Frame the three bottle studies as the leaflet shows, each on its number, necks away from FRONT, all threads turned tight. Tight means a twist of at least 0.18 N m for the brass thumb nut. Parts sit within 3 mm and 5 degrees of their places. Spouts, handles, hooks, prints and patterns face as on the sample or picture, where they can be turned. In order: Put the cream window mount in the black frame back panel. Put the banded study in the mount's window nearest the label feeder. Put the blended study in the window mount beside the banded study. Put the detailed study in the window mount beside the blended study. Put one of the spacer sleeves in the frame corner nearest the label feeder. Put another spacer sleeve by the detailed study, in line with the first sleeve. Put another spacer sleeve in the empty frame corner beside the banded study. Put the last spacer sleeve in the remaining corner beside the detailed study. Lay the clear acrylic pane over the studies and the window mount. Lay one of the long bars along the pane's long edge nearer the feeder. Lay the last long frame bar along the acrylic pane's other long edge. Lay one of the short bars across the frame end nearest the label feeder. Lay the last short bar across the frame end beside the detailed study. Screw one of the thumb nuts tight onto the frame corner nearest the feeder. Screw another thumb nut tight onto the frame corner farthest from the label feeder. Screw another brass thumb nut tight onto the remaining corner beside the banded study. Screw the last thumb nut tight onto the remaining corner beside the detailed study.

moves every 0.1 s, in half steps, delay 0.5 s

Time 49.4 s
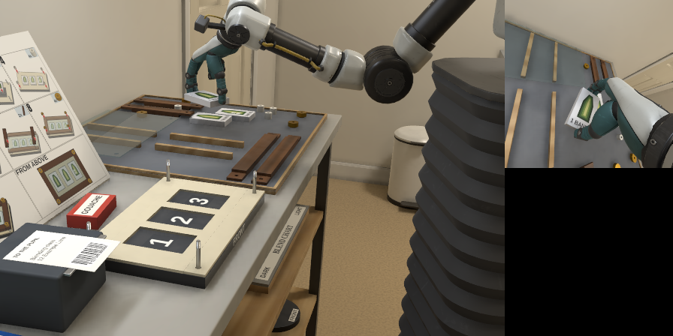C521 R478581582500600500431500572085t515498624i524598625m506599625r490543556l478542551e569560552

B497557576
B497558578
B496555575
Rt502514501i499491501 B496552572
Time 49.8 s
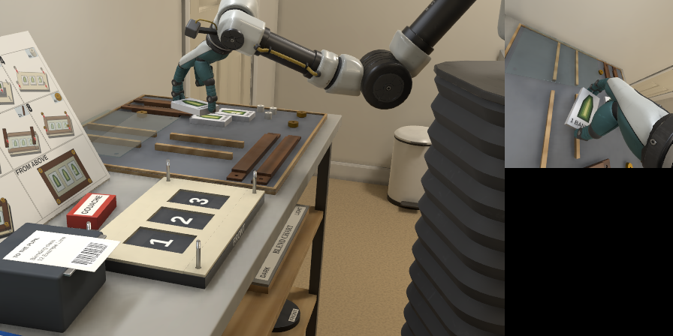C521 R470581555500600500424500565085t515498624i524598625m506599625r490543556l478542551e564560531

B497545563
B499537552
B499528538
B500517523
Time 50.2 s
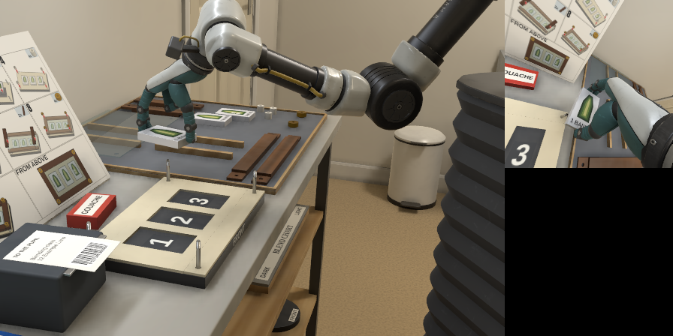C521 R465580498500600500412500547085t515498624i524598625m506599625r490543556l478542551e561560496

hold
hold
hold
hold
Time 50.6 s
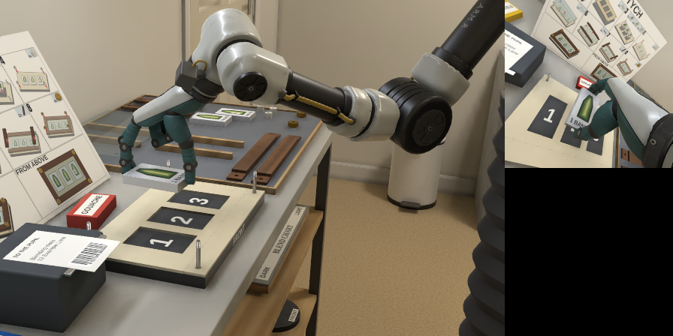C521 R470580452500600501405500530085t516498624i523598625m506598625r490543556l478542551e564560471

Rt499514501i499492501
hold
hold
hold
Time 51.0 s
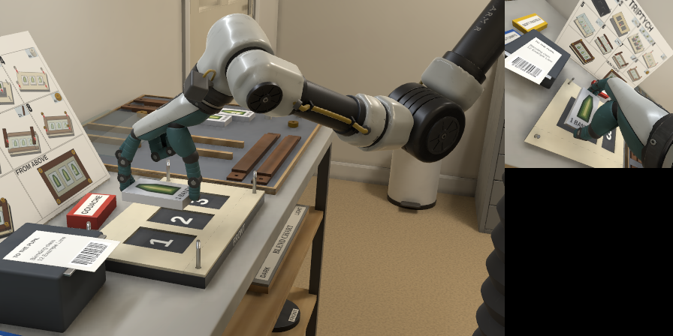C521 R470581448500600500404500529085t516498624i523598625m506598625r490543556l478542551e564560469

hold
hold
hold
hold
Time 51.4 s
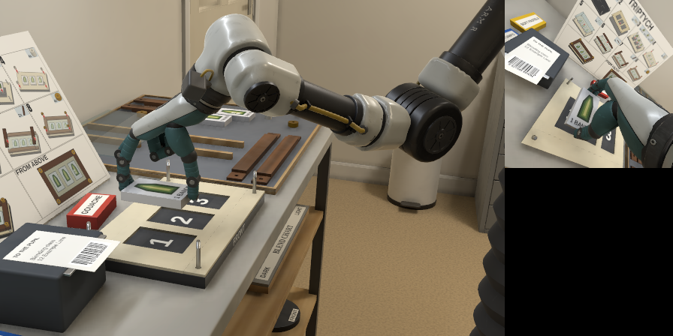C521 R471580448500600500404500529085t515498624i523598625m506598625r490543556l478542551e564560468

hold
hold
hold
hold
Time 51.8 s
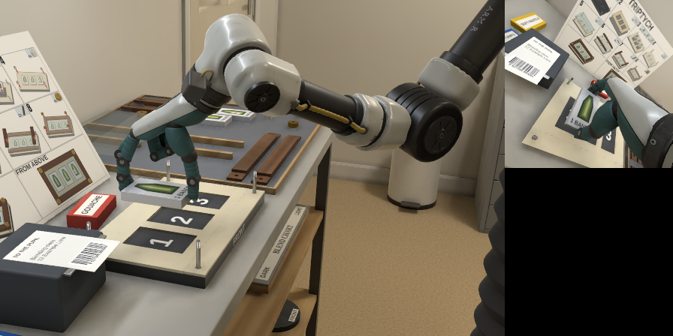C521 R470580448500600500404500529085t515498624i523598625m506598625r490543556l478542551e564560468

R503516499
R503536499502500501500
R503556499503498499500
R501556498504498500500
R503552499
R503540499
R503520499
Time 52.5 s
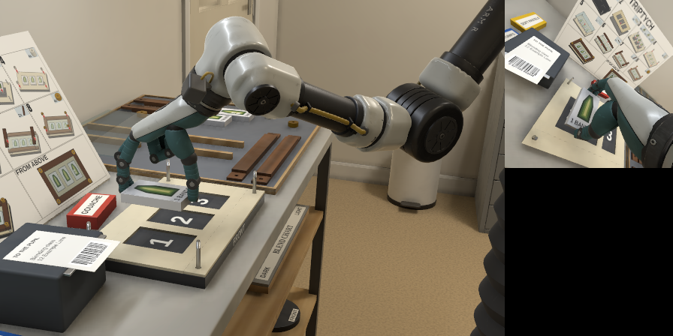C521 R470585448500600501404500529085t515498624i523598625m506598625r490543556l478542551e565561469

hold
hold
R503496499
hold
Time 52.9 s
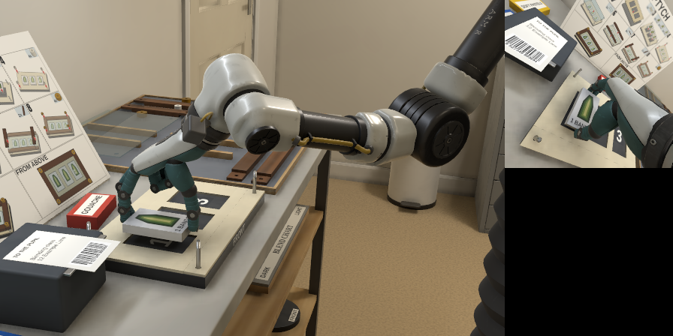C521 R470595448500600503404500528085t515498624i523598625m506598625r490543556l478542551e568562469

hold
hold
R503500499
R503502499
R503506499
R503504499
R503502499
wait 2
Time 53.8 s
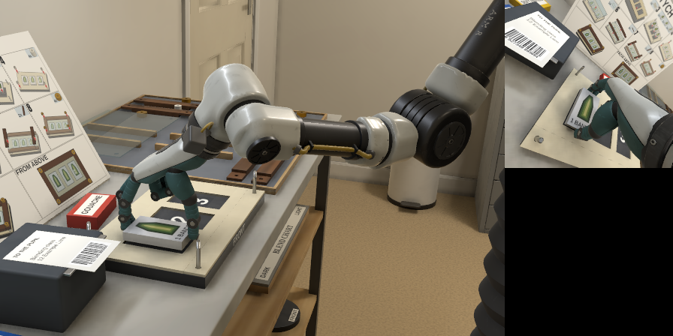C521 R470596448500600503404499528085t515498624i523598625m506598625r490543556l478542551e568563469

hold
hold
hold
hold
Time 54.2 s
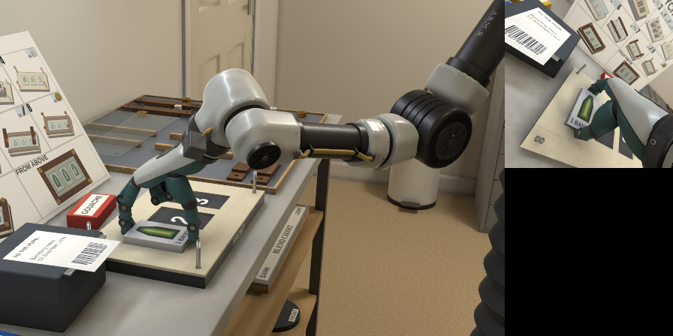C521 R470598448500600503404500528085t515498624i523598625m506598625r490543556l478542551e568563469

Rt500507501i500496501m500497500
Rt500499500i500499500m500499500
Rt500498500i500502500m500502500
Rt500496500i500504500m500505500
Rt500492499i500506500m500508500r500499502l500499501
Rt500493499m500506500r500497503l501497503
Rt500497500i500502500m500502500r500498506l500499504
Rm500499500r500499504l500499503
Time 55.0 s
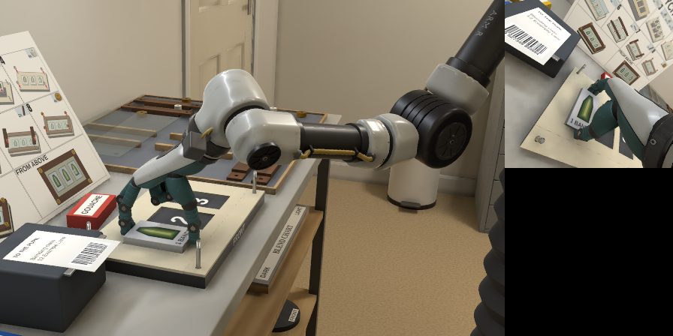C521 R470598448500600503404500528088t515495624i523599625m506599625r490543556l478542551e568563469

Rl501499505
Rr500500502
R503486499l501500504
R503468499r500500502l500500502
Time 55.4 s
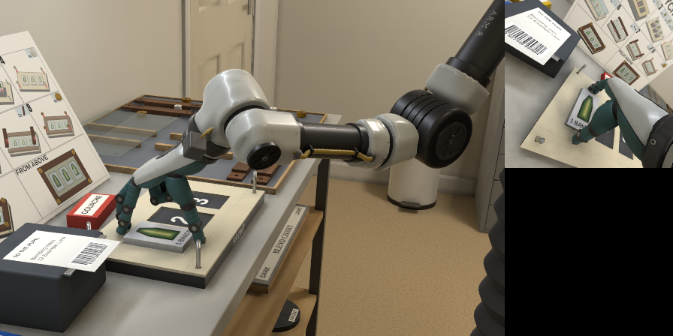C521 R470598448500600503404499528096t515488623i523605625m506606625r490540559l478540553e568563469

R503444499r500500502
R503424499r500500502
R490426508500494500500r500500502
R472446528498482499500
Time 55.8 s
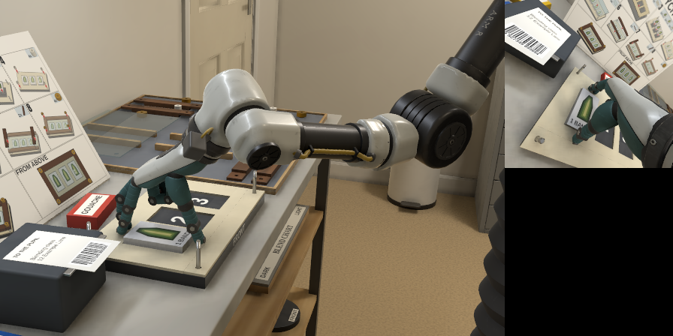C521 R470597448500600503404500528096t515489623i523605625m506605625r490540563l479539558e568563469

R455472545498472499500
R444488555497466501500
R443494557497464501500
R444494555497464501500
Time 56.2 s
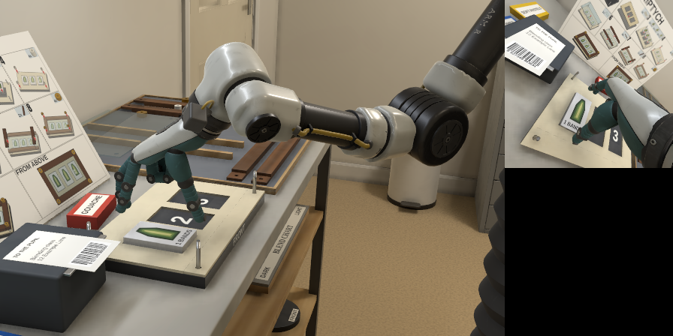C521 R470585448500600502404499527096t515489623i523605625m506605625r490540565l479539560e565561468

R444492553499464502500
R446494552499466502500
R452496546499470502500
R465496535499478502500
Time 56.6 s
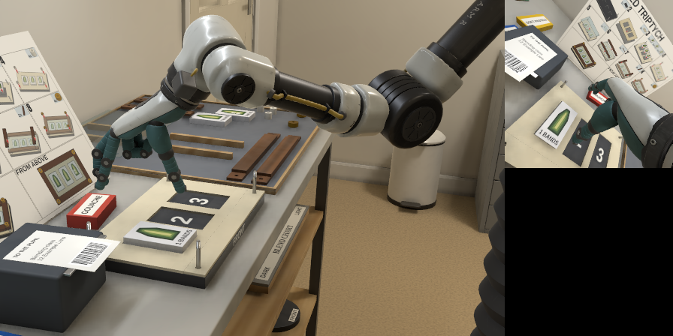C521 R458582460500600501400500503096t515489623i523605625m506605625r490540566l479539560e557556480

R481494521499486502500
R495494509
hold
hold
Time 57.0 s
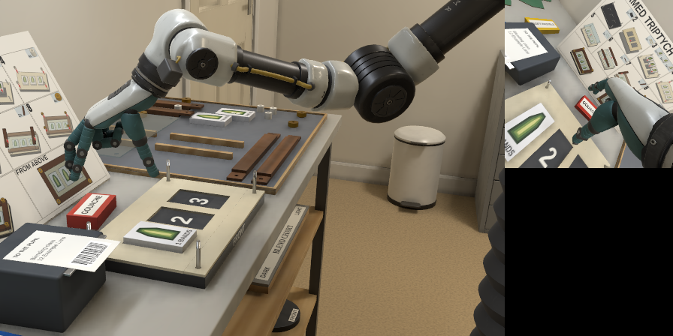C521 R448582468500600500402500483096t515489623i523605625m506605625r490540566l479539560e550548488

hold
hold
hold
R503498499
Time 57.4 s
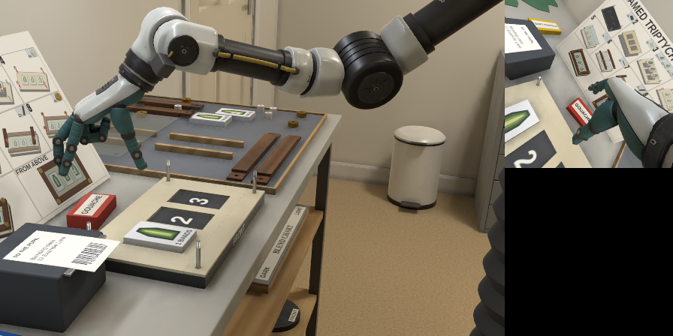C521 R445582471500600500403500476096t515489623i523605625m506605625r490540566l479539560e547546490

hold
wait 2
B500498497
B498493488
B496485474
